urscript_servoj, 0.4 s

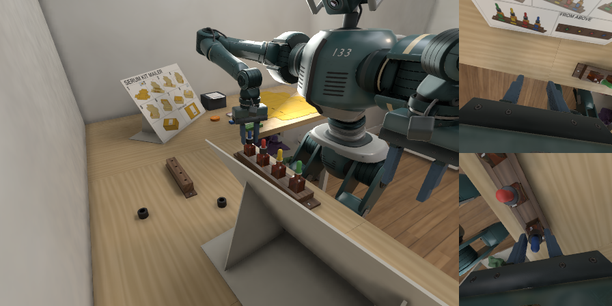R joints 106 38 -113 135 -90 72 -161, 296 -118 85, 1 0 -100, 97 -25 1, 35. L joints 93 92 -74 132 102 -104 42, 292 362 193, 1 0 -100, 0 -100 0, 47. Torso joints 364. Base. Camera 708 501 454, -41 -77 -49, -87 49 -4
servoj([1.8578, 0.6620, -1.9635, 2.3593, -1.5661, 1.2592, -2.8117]) # right
rq_move(174) # right
servoj([1.6166, 1.5985, -1.2888, 2.2976, 1.7851, -1.8098, 0.7289]) # left
rq_move(145) # left
set_torso([0.364])
set_base([0.000, 0.000, 0.0000])

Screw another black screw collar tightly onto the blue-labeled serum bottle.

servoj([1.8571, 0.6593, -1.9620, 2.3587, -1.5662, 1.2621, -2.8407]) # right
rq_move(221) # right
